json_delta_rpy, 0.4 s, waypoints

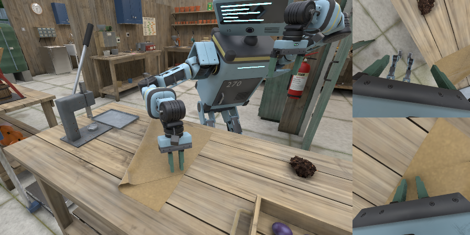R 534 -526 25, 25 0 -97, 1 -100 1, 24. L 429 -48 311, 0 0 -100, 0 -100 0, 110. Camera 994 -653 464, -86 24 -45, 27 96 -1

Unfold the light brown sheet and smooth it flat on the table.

{"right": {"position": {"x": 0.0, "y": 0.0, "z": -10.0}, "rotation": {"roll": 0.2, "pitch": 0.2, "yaw": -0.6}}}
